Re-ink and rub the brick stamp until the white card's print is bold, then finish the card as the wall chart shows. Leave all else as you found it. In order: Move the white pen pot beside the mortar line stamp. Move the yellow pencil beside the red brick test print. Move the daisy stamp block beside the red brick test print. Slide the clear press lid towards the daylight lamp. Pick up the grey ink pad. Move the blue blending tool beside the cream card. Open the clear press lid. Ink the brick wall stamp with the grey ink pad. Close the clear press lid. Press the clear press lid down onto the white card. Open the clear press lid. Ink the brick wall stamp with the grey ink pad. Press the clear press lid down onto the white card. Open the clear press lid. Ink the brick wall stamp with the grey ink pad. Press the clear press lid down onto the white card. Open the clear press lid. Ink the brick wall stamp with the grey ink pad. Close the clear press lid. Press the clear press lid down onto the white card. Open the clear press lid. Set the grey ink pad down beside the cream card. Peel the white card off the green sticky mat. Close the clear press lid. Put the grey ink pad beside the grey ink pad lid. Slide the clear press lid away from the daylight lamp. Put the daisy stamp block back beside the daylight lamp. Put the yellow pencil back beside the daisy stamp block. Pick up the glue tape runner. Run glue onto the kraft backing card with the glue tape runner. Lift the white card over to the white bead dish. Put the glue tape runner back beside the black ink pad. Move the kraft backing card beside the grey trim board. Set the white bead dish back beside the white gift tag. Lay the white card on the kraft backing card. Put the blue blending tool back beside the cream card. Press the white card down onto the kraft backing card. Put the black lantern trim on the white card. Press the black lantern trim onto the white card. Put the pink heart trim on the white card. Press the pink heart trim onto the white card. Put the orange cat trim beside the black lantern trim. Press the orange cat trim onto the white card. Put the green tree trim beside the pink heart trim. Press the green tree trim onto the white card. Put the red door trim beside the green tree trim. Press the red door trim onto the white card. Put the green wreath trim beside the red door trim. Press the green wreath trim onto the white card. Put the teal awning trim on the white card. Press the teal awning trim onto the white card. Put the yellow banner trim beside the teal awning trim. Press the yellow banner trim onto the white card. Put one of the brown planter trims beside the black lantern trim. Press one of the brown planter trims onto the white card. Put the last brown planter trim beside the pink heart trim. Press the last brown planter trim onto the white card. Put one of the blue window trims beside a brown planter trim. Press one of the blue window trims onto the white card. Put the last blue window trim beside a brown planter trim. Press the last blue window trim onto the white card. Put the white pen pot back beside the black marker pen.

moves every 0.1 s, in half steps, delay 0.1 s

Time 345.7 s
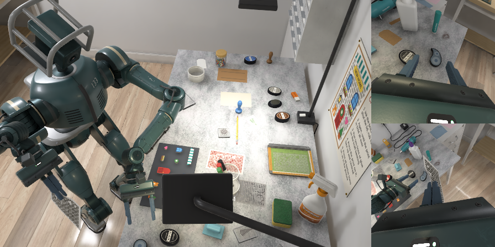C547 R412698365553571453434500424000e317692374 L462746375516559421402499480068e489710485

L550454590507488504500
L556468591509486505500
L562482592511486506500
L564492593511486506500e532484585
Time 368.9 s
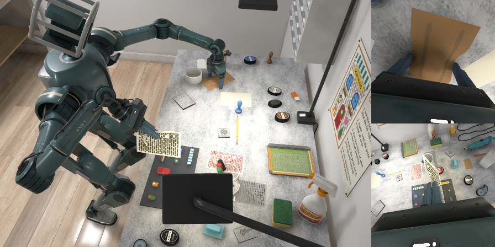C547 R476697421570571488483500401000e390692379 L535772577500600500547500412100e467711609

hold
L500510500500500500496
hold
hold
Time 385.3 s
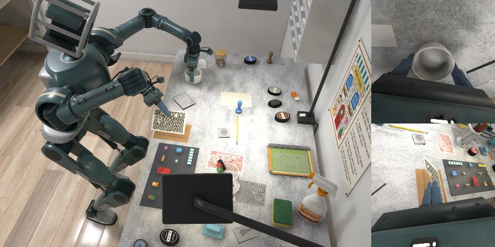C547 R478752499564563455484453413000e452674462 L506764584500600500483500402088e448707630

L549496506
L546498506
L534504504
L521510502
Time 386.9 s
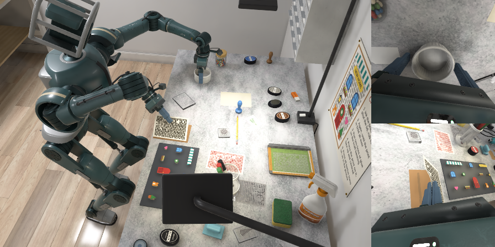C547 R481757492563563455484453413000e454677458 L518767585500600500483500402110e454708625

R505528516 L502496501
R504532518 L500474500
R503534515505500498500 L500450500500500500495
R501530512513498498500 L498436492
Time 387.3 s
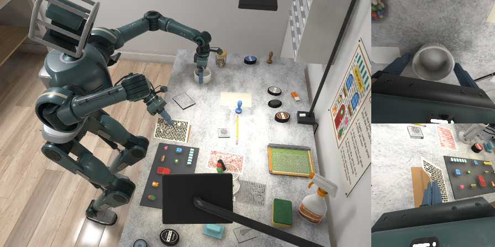C547 R482763495563562454483453413000e455682462 L518764586500600500483500402109e454707625

R501526507521498495500e504508488 L497436480500500500495
R501518503530500495500 L495452450
R498510499535500494500 L489472422500500500495
R499506497538500493500 L488488403
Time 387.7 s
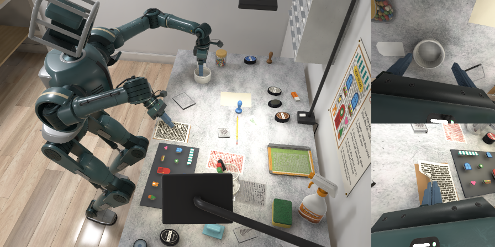C547 R482768496565567465482469407000e456683456 L517753578500600500483500402096e458704622

R499504497536500492500 L487494400500500500495
R500502500522500496500 L487496400
R500500500 L485496399499500502495
L486496398
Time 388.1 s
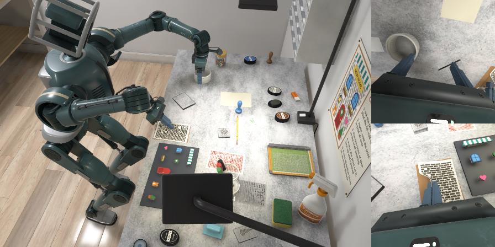C547 R482768496568570479481489402000e456683449 L515751557500600500483500402086e466704612

L487496400500500500495
L488496408e529488441
L489496417498500499495
L493496437
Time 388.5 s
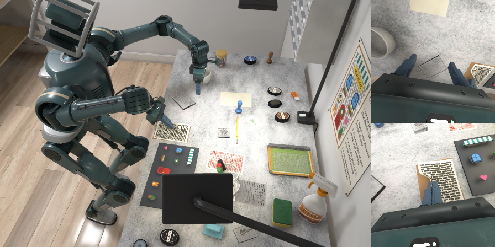C547 R482768496568570479482489402000e455684448 L512750537500600500483500402076e473702599

L495496454500500500495
L497500476500500500500
L499500493500500500495
hold
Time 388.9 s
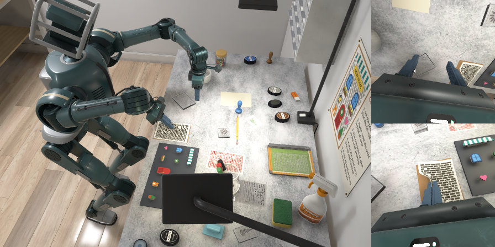C547 R482768496568570479482489402000e455684448 L511750529500600500483500402066e475702594

L501500503500500500495
L500500500
L500500500500500500495
hold
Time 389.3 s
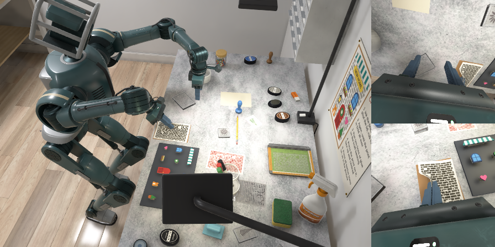C547 R482768496568570479482489402000e455684448 L511750529500600500483500401056e475702594

L500500500500500500495
hold
L500500500500500500495
hold
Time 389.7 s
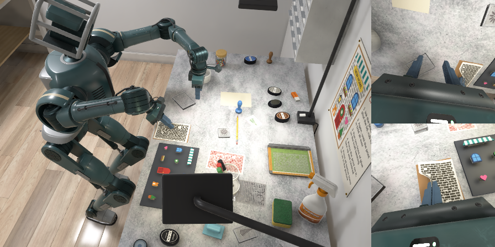C547 R482768496568570479482489402000e455684448 L511750529500600500483500401046e475702594

hold
R499500502500498500500
R500500504500496500500
R500500504500494500500
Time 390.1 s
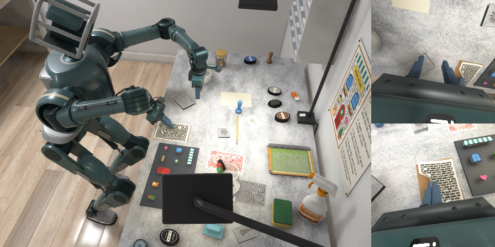C547 R482768496568570480482489402000e455684448 L511750529500600500483500401045e475702594

R500500504500492500500
hold
hold
hold
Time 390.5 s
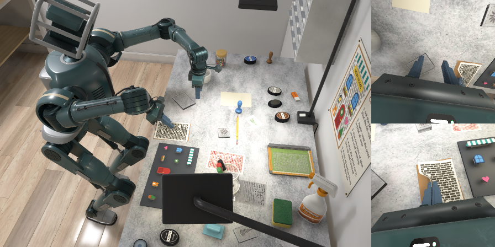C547 R482768497569570482486489402000e455683448 L511750529500600500483500401045e475702594

hold
hold
L492510489500470500495
L485518476501440498500
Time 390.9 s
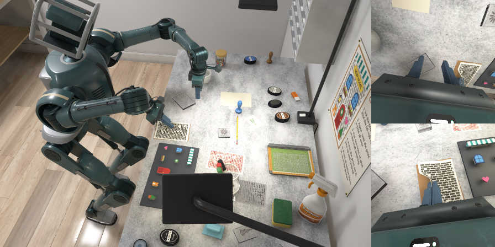C547 R482768497569570482486489402000e455683448 L511750529500600500485500401045e475702594

L481522472501428498495
L479522471501426498495
L479524471501426498495
L481524472501426498495
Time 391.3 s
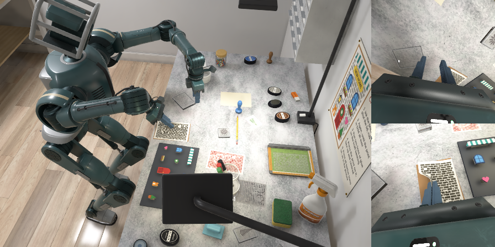C547 R482768497569570482486489402000e455683448 L507754523501600502537501407033e476703590

L481522472501426498495
L481522472501424498495
L479522471501424498495
L479522471501426498495
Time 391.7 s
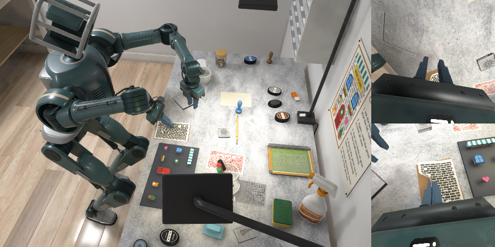C547 R482768497569570482486489402000e455683448 L503759517501600503580501439023e477705585

L479522471501426498495
L483524473501430498495
L487528473501454498495
L491530475500480500495
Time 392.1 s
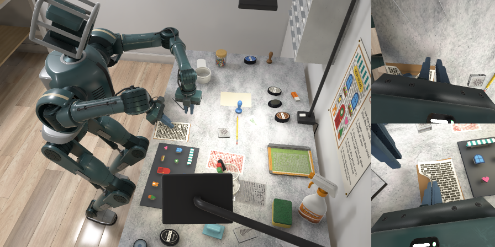C547 R482768497569570482486489402000e455683448 L499764511501600505599500486013e479708580

L495520484500496500496
L498508495498500499497
hold
L501500503500500500497
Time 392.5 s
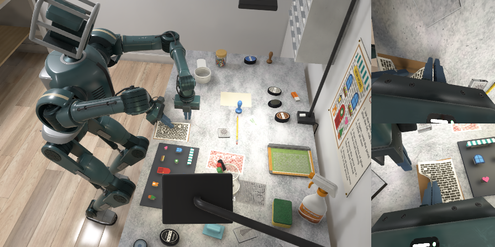C547 R482768497569570483486489402000e455683448 L498768508501600505600500490005e479709578

hold
hold
hold
L501514498e500498500
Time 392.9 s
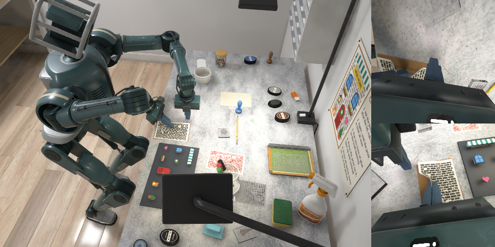C547 R482768497569570483486489402000e455683448 L498768508501600505600500490000e479709578

L500526496
L500524496
L499514497
L500508500
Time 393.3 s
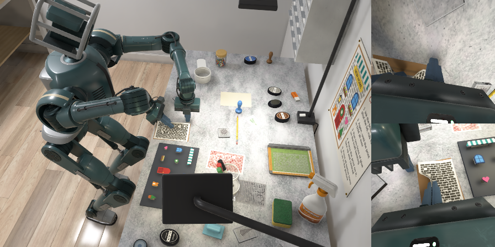C547 R482768497569570483486489402000e455683448 L498772508501600505599500490000e479710577

L501506498
L500504496
L499504493
L498504490
